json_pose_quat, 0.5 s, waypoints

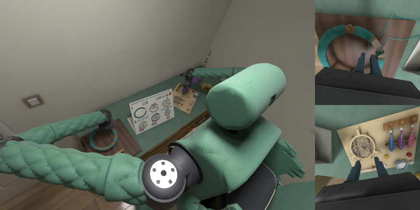R 621 -611 169, 0 1 -100, 40 -92 -1, 41. L 629 210 99, 0 0 -100, -14 -99 0, 15. Base. Camera 62 371 1130, 43 -49 -76, -61 -78 16
{"right": {"position": [0.621, -0.611, 0.169], "rotation": [0.003, -0.979, -0.204, 0.001], "gripper": 0.041}, "left": {"position": [0.629, 0.210, 0.099], "rotation": [0.001, -0.997, 0.071, 0.001], "gripper": 0.015}, "base": [0.000, 0.000, 0.000]}

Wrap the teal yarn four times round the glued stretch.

{"left": {"position": [0.624, 0.210, 0.052], "rotation": [-0.001, -1.000, -0.019, 0.002]}}
